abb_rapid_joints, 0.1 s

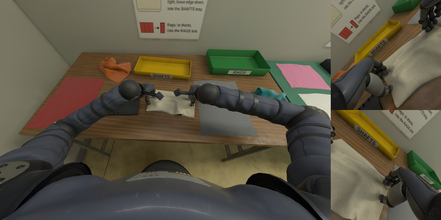R joints 62 42 -78 125 30 -89 80, 486 -118 870, 5 0 -100, 100 -3 5, 35, tips 15 22 124, 21 72 125, 4 72 125, -13 73 122, -27 75 109. L joints 39 35 -51 125 25 -89 50, 485 102 870, 5 -1 -100, -98 21 -5, 36, tips 15 -21 124, 21 -72 125, 4 -72 125, -13 -73 122, -27 -75 109. Torso joints 654. Base. Head 3 58. Camera 119 4 1351, 53 3 -85, 5 -100 0
T_ROB_R: MoveAbsJ [61.6,41.7,-77.7,125.1,29.6,-89.4,79.9], vmax, fine, tool0;
T_ROB_R: g_MoveTo 35.0;
T_ROB_R: Set_thumb [14.6,21.9,124.3];
T_ROB_R: Set_index [20.9,71.9,125.1];
T_ROB_R: Set_middle [3.7,71.9,124.8];
T_ROB_R: Set_ring [-12.7,73.2,121.5];
T_ROB_R: Set_little [-27.5,74.7,109.0];
T_ROB_L: MoveAbsJ [39.0,35.2,-51.3,124.9,25.1,-89.1,50.0], vmax, fine, tool0;
T_ROB_L: g_MoveTo 35.8;
T_ROB_L: Set_thumb [14.8,-21.4,124.2];
T_ROB_L: Set_index [21.0,-71.9,125.3];
T_ROB_L: Set_middle [4.0,-72.4,125.1];
T_ROB_L: Set_ring [-12.7,-73.0,121.7];
T_ROB_L: Set_little [-27.4,-75.1,109.5];
Set_torso [654.0];
Set_base [0.0,0.0,0.0];
Set_head [3.0,58.1];

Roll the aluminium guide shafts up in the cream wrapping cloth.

T_ROB_R: MoveAbsJ [61.2,41.6,-77.9,124.9,29.0,-89.2,80.1], vmax, fine, tool0;
T_ROB_R: g_MoveTo 35.2;
T_ROB_R: Set_thumb [14.8,21.6,124.3];
T_ROB_R: Set_index [20.9,72.7,124.8];
T_ROB_R: Set_ring [-12.7,73.0,121.5];
T_ROB_R: Set_little [-27.5,74.4,109.1];
T_ROB_L: MoveAbsJ [38.8,35.0,-51.6,124.6,24.6,-88.8,50.0], vmax, fine, tool0;
T_ROB_L: g_MoveTo 35.5;
T_ROB_L: Set_thumb [15.0,-21.7,124.2];
T_ROB_L: Set_index [21.0,-71.3,125.3];
T_ROB_L: Set_middle [4.0,-71.9,125.1];
T_ROB_L: Set_ring [-12.7,-72.9,121.8];
T_ROB_L: Set_little [-27.4,-74.9,109.5];
Set_base [-0.1,0.0,0.0];
